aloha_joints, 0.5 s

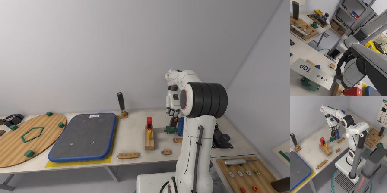R joints 8 22 90 -53 133 123, 486 -96 1011, 0 1 -100, -100 0 0, 0, tips 24 54 154, 27 78 156, 9 63 93, -14 59 83, -31 58 76. Torso joints 486. Base. Camera 27 150 1566, 78 -5 -62, -7 -100 0
[0.140, 0.387, 1.566, -0.929, 2.319, 2.148, 0.00, 0.024, 0.054, 0.154, 0.027, 0.078, 0.156, 0.009, 0.063, 0.093, -0.014, 0.059, 0.083, -0.031, 0.058, 0.076, 0.486, 0.000, 0.000, 0.000]

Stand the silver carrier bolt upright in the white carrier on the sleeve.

[0.147, 0.506, 1.398, -0.999, 2.401, 2.082, 0.00, 0.024, 0.056, 0.153, 0.027, 0.075, 0.155, 0.009, 0.062, 0.093, -0.015, 0.060, 0.083, -0.030, 0.058, 0.076, 0.486, 0.000, 0.000, 0.000]
